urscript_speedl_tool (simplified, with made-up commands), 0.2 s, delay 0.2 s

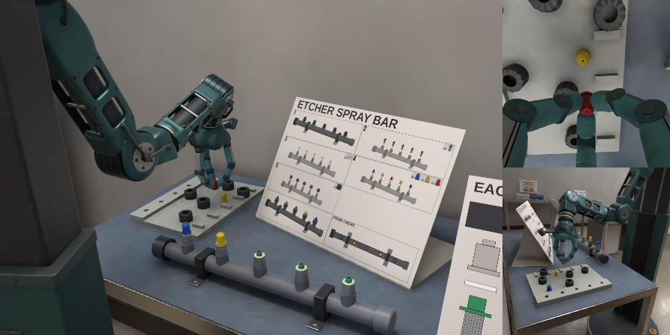R -119 475 1127, 1 100 1, 41 0 -91, 10, tips 0 -13 152, 12 7 152, -11 7 152. Base. Camera 556, -2 37 93, 100 6 0

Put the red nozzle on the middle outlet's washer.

speedl(in_tool([-0.002, 0.262, -0.054, 0.00, -0.01, 0.55]), a=5)
rq_move(255)
set_thumb([0.000, 0.000, 0.000])
set_index([0.000, 0.000, 0.000])
set_middle([0.000, 0.000, 0.000])
set_base([0.000, 0.000, 0.00])
